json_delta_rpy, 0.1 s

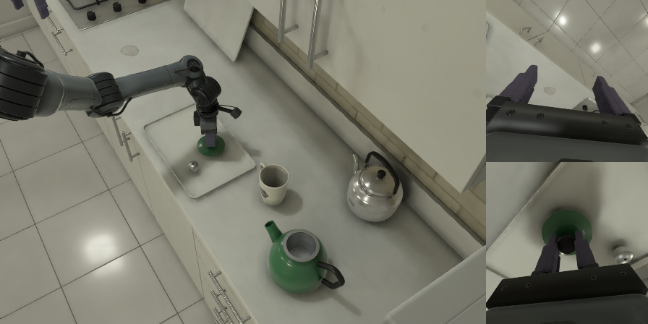R 527 -336 46, 0 -1 -100, -87 -50 0, 28. L 499 262 361, 0 0 -100, 0 100 0, 94. Base. Camera -326 -910 1215, 55 29 -78, 47 -88 0

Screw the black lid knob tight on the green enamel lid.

{"right": {"position": {"x": 1.3, "y": -0.6, "z": 1.9}, "grip": 0.42}}
